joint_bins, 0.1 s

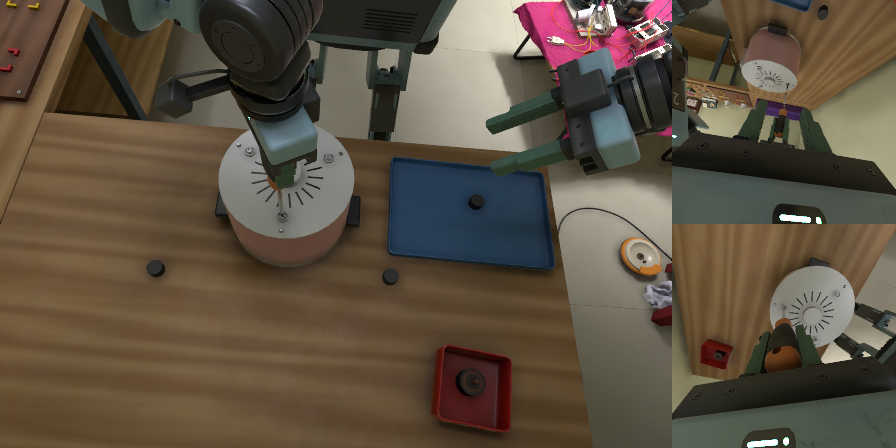R joints 147 23 -115 102 -60 76 129, 454 -88 284, 1 0 -100, -87 -50 0, 33. L joints 111 63 -73 117 123 -67 -37, 424 166 324, 1 -71 -71, 100 1 1, 46. Torso joints 447. Base. Camera 718 -31 730, -40 4 -92, -7 100 7

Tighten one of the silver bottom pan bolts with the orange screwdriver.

128 128 128 128 128 128 128 0 128 128 128 128 128 128 128 107 128 128 128 128
